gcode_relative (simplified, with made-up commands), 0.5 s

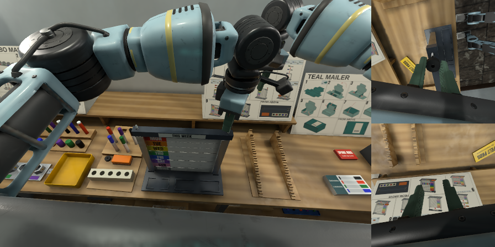R 572 -198 320, 0 0 -100, -15 99 0, 36. L 399 -93 317, 0 -1 -100, -92 40 -1, 25. Base. Head 4 48. Camera 110 6 627, 67 5 -74, 7 -100 0

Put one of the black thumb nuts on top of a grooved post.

T2 G91 G1 X-0.6 Y-6.6 Z-2.8 A0.8 B0.1 C0.0 S0.1
